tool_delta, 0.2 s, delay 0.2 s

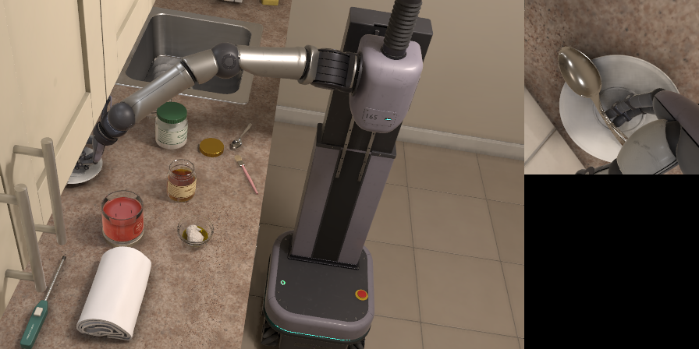R -372 1134 1227, -96 27 -6, 27 96 3, 60, tips 12 3 105, 20 76 105, 6 76 105, -8 34 55. Camera 1193, 8 68 73, 99 -12 0

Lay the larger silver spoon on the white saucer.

R499503487t500500500i500500500m500500500r500500500
